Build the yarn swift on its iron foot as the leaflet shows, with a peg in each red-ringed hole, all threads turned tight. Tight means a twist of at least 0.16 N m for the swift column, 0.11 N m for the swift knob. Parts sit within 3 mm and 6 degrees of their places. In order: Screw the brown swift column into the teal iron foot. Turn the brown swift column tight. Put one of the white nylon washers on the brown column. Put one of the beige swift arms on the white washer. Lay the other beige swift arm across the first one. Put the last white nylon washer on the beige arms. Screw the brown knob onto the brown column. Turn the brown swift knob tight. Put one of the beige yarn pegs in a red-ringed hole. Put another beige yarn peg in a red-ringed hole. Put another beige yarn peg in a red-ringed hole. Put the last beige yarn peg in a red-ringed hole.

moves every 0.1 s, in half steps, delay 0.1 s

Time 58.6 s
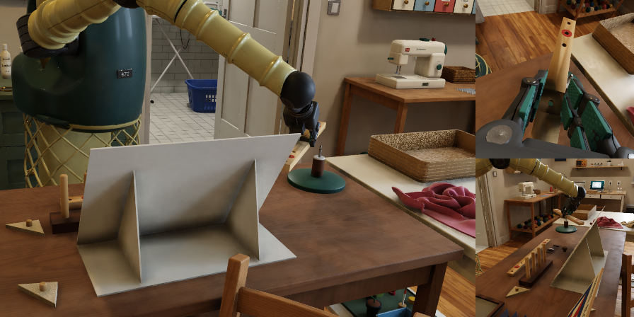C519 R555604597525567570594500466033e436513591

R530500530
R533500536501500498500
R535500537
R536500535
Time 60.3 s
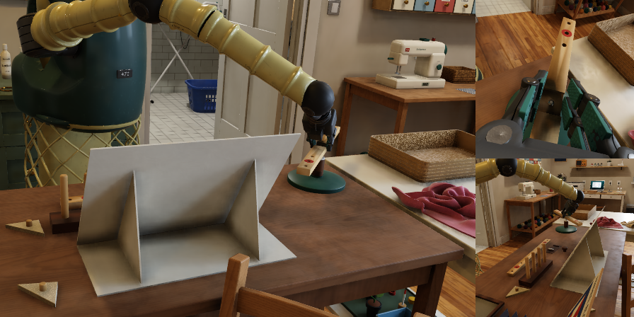C519 R569611612526566570594500466033e448523600

hold
R500500500
R500504500
R500508500
R500512500
R502514501
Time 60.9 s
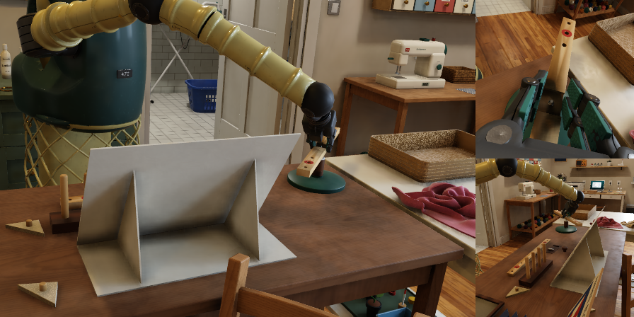C519 R569612612526566570594500466033e449524600

R502514501
R502510501
R502508501
R503504502
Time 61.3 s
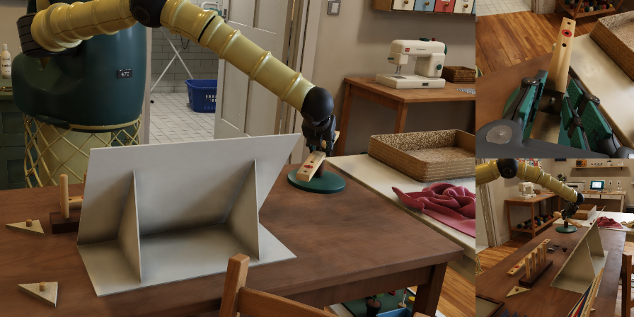C519 R569615612525567570594500466033e449525600

R503504502
hold
hold
R503502502500500500520
hold
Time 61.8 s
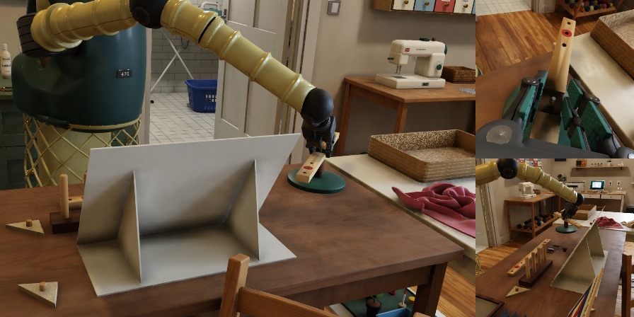C519 R569616612525567570594501466033e450526600

hold
R500498500
hold
hold
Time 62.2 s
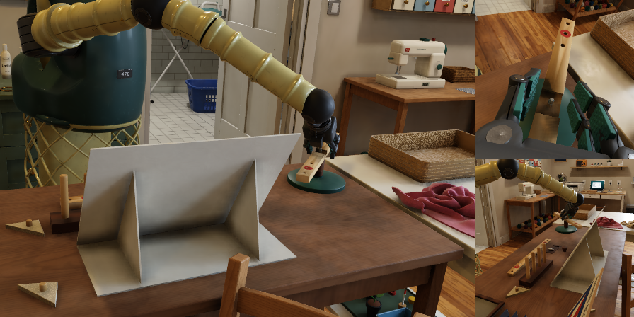C519 R570616612525567570594501466054e450526600

hold
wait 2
R498500499
hold
hold
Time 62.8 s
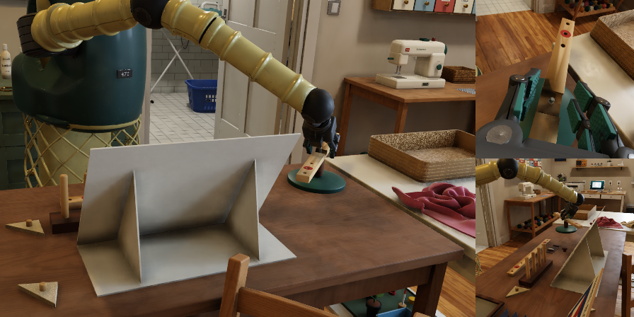C519 R570616612525567570594501466054e450526600

hold
R498492499
R496484495
R491470488
R483462482501502498503e472474481
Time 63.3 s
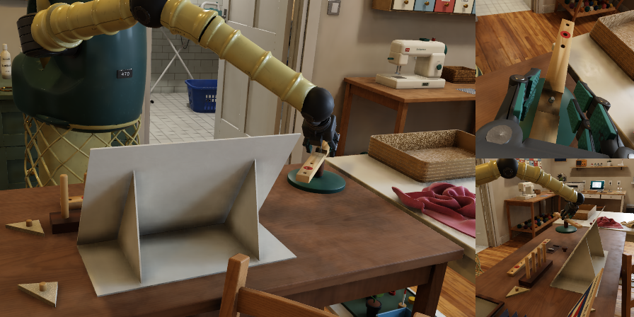C519 R569614611525567570594501466054e449525600

R466462476501506498500
R445472470500510500500
R426484468500512500500
R413496466500514500500
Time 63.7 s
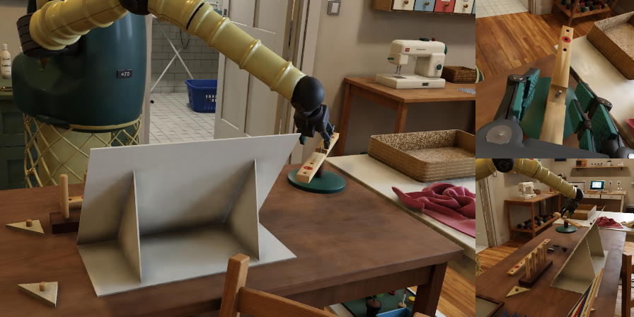C519 R560606605530566569592500460057e436512592

R408502462500516500500
R407504461502516501500
R407508464502516501500
R408512465500516500500
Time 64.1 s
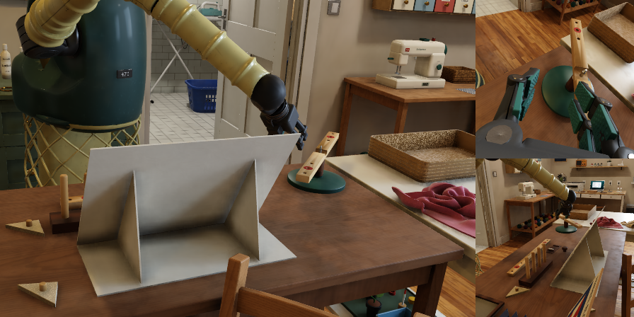C519 R539607597539566565586500449057e417501582

R407514464500514500500
R407512464502514501500
R407516464500516503500
R408518465499516502500
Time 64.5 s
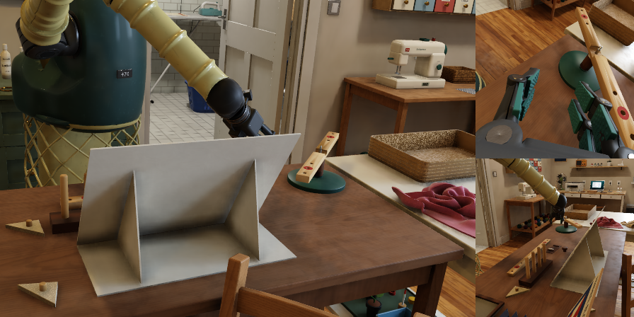C519 R519610588547565560579500438057e398496574

R408518465500516500500
R408518465500516500500
R407520464502516501500
R408520465502516501500
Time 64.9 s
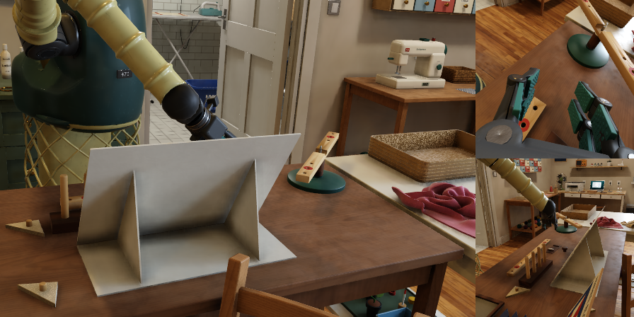C519 R498614580554565553570500428057e377495568

R408518465500514500500
R408518465500514500500e407506484
R408518465500516500500e404508487
R408516465500516500500e406506494
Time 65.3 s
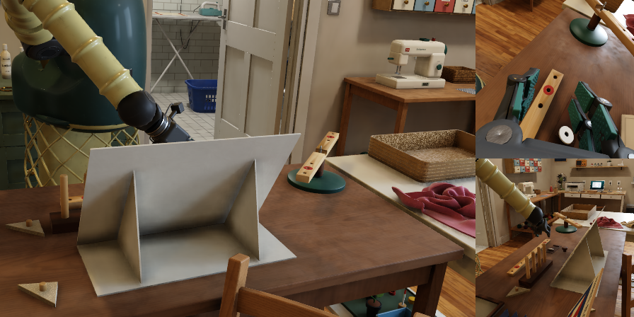C519 R477619572561565546560500420057e356497564

R408516465500516503500e410506499
R408516465500516503500e410506502
R419512468500514500500e421506505
R431512472500512500500
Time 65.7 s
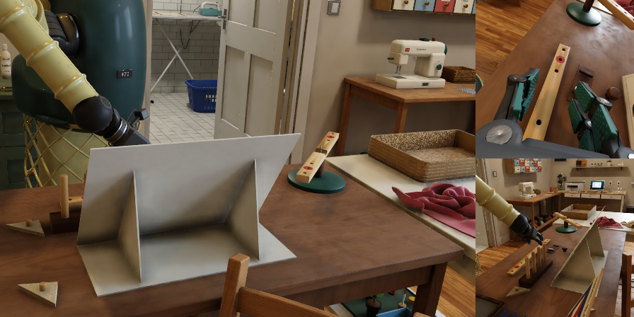C519 R457622564566565538550500413057e335499564

R452508483500508500500
R472504491499504502500
hold
R500500500
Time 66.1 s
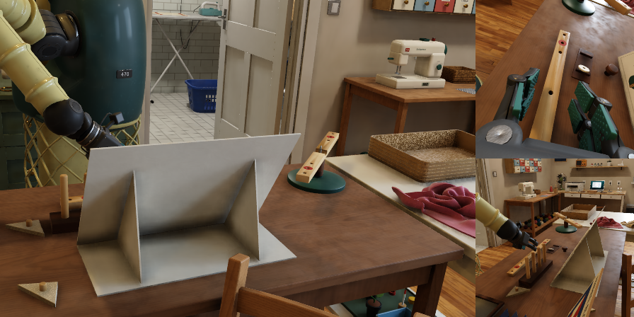C519 R447624561568565534545500411057e328499565

hold
hold
R500506500
R500516500
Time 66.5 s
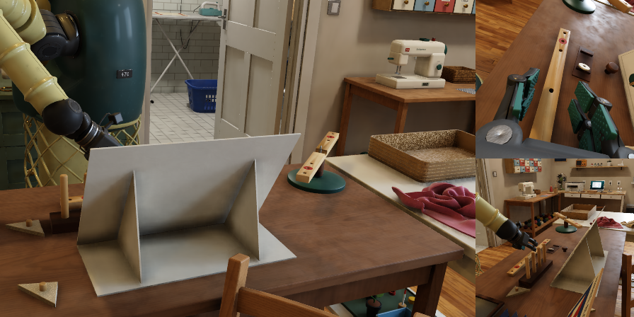C519 R447624560568565534545500411057e329499564

R500528500
R502536501
R502538501
R500532500500502500500
